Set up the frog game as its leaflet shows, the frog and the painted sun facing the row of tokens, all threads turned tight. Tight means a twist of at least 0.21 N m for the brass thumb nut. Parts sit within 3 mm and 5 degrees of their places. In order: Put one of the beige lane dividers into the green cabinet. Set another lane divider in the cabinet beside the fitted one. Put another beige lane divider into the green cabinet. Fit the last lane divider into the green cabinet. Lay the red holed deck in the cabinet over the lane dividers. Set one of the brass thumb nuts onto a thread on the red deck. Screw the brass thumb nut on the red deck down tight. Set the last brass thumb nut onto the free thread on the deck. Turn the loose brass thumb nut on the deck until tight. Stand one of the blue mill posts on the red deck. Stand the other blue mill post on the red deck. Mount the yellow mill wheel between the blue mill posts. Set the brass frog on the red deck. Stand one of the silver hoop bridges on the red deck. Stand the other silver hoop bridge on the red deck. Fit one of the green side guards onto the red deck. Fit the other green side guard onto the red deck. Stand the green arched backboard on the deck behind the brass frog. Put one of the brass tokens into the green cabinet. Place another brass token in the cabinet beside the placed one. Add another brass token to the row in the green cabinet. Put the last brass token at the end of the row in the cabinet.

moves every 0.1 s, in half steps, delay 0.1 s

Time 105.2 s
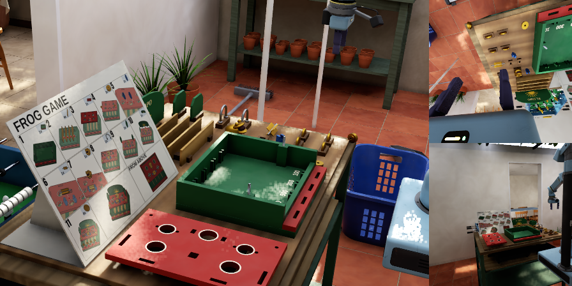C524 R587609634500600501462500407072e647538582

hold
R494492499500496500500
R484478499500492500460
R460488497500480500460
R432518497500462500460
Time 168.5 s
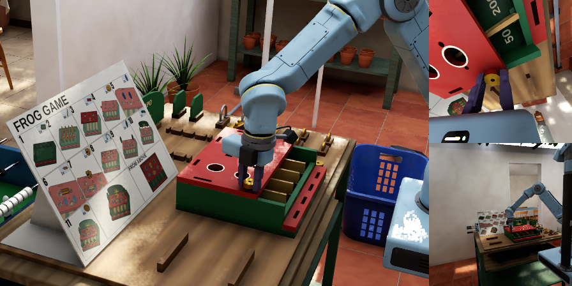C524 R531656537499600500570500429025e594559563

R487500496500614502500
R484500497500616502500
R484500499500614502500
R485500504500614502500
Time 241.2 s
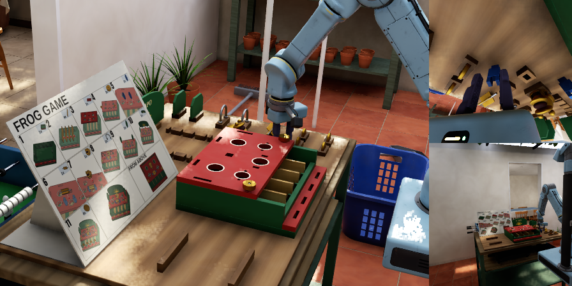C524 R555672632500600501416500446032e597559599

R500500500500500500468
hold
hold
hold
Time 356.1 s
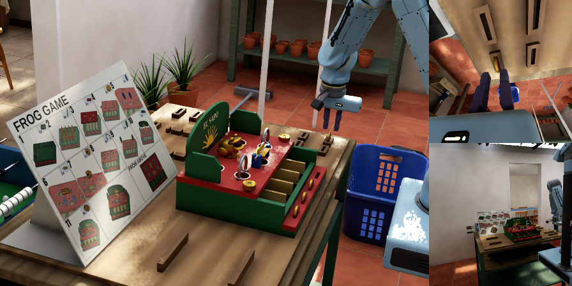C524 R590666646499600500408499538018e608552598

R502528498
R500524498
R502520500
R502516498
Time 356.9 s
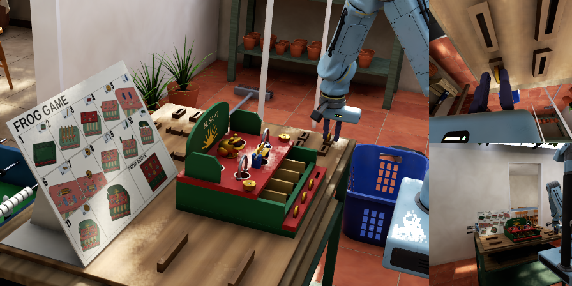C524 R591674646500600501408500538018e604555602

R500500500
hold
hold
hold
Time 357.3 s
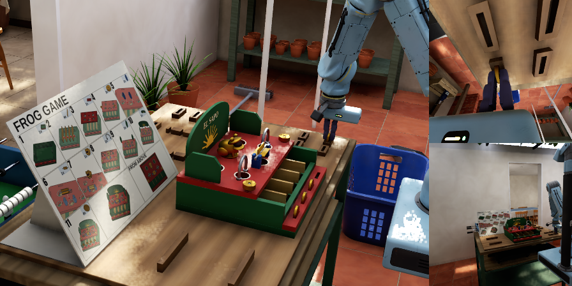C524 R591674646500600501408500538006e605555602

hold
hold
hold
R500490500
R500478500
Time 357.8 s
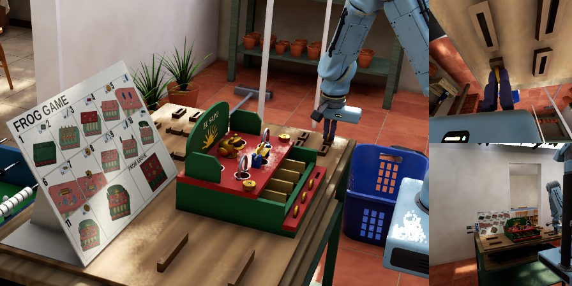C524 R591674646500600501408500538005e604555602

R500468500
R498462498
R497454483
R496450463
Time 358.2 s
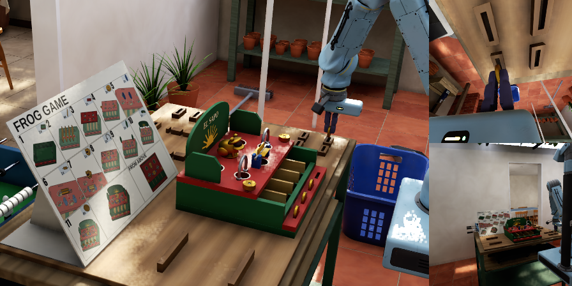C524 R591669646500600501408500538005e608552598

R491462430
R488478403
R486492388
R486498388
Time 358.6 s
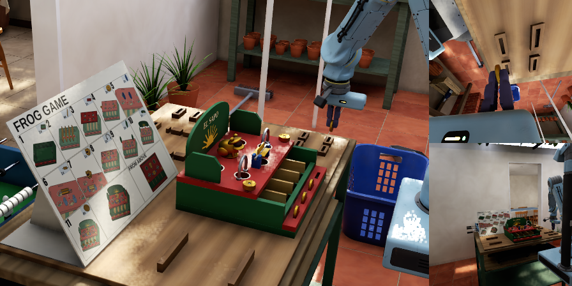C524 R589659632500600502408499538005e616546586

R483500392
R479500391
R469500394
R458502400498500502500
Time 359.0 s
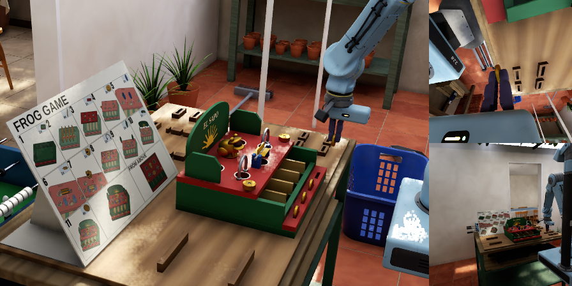C524 R586659611500600502408499539005e623543576

R448506410
R446514424
R460522449
R480526474
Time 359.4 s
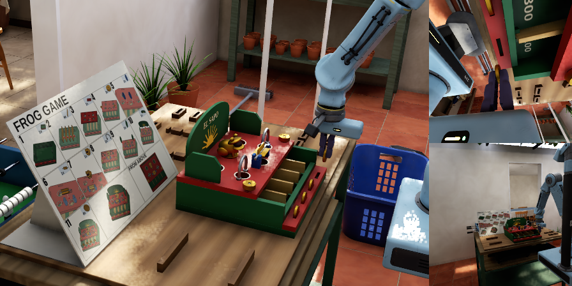C524 R576661588499600501408499538005e620544567

R493518493
hold
hold
hold
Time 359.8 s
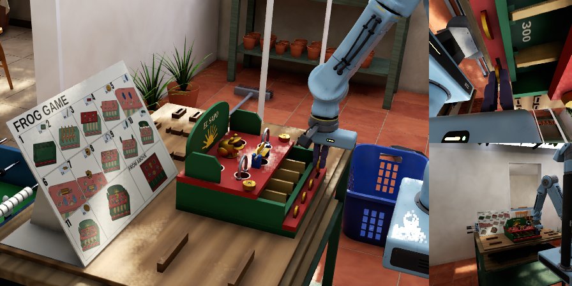C524 R573665584499600500408499539005e616546565

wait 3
R498506500
R498512502
R500514502
R500510500
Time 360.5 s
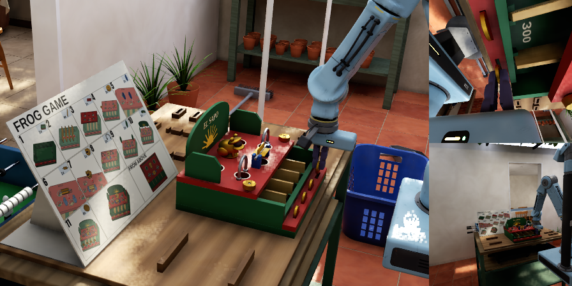C524 R573666584499600500408499538005e614547565

R500510500
R500512500
R500514500e485508493
R500514500
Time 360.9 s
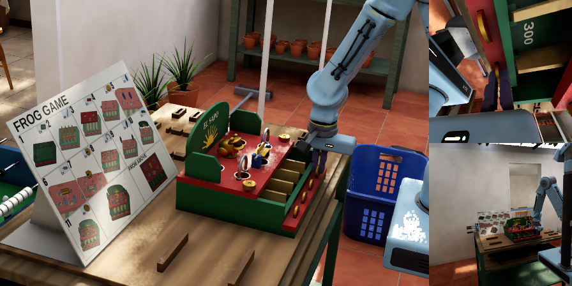C524 R573668584499600500408499538005e612548566

hold
hold
R500502500
hold
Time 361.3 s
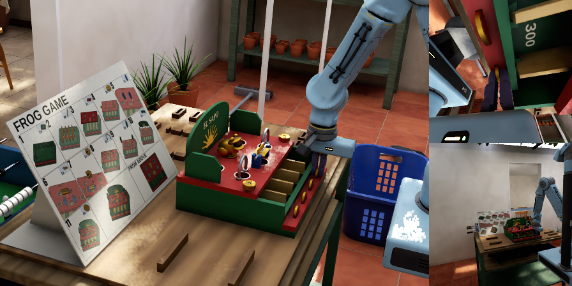C524 R573670584499600500408499538005e610549565

hold
R500502500500500500510
R500502500500500500508
hold
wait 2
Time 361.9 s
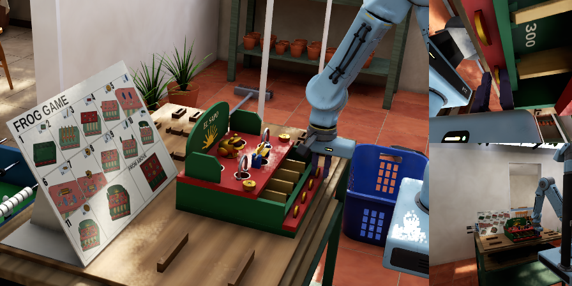C524 R573670584499600500408499538016e610549565

hold
hold
hold
hold
R500484500
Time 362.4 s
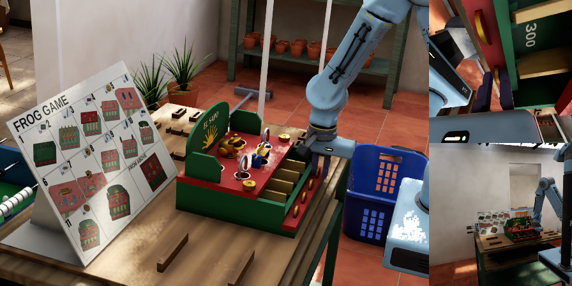C524 R573670584499600500408499538014e610549565

R500466500
R500446500
R498434500500500498536
R498422500
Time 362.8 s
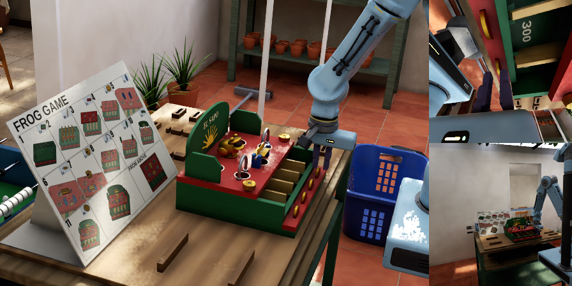C524 R573663584499600500408499538014e616546565

R500416500500500500500
R502430500
R500452500
R498478500
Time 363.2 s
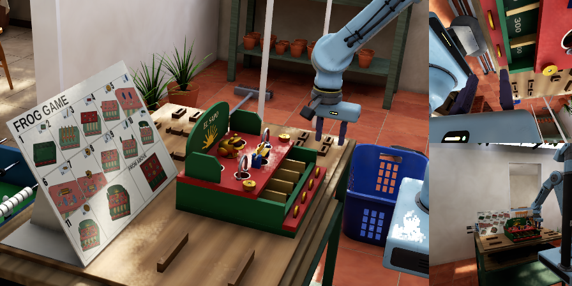C524 R573646584499600500408499538048e632541569

hold
R500500500
hold
hold
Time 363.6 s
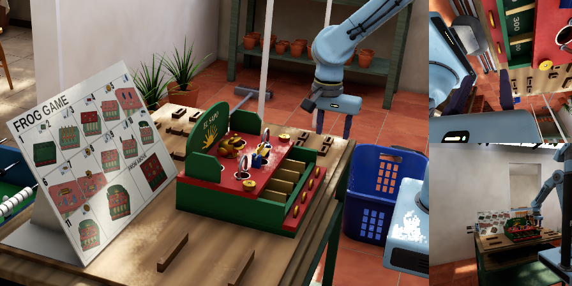C524 R573643584499600500408499538050e634540570

hold
hold
hold
hold
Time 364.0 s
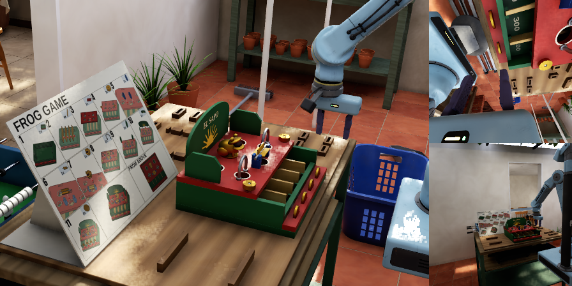C524 R573643584499600500408499538050e634540570

hold
hold
hold
hold
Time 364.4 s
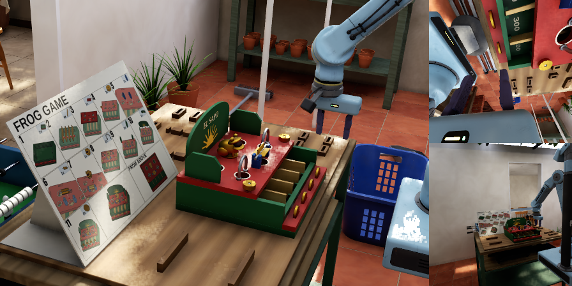C524 R573643584499600500408499538050e634540570

done
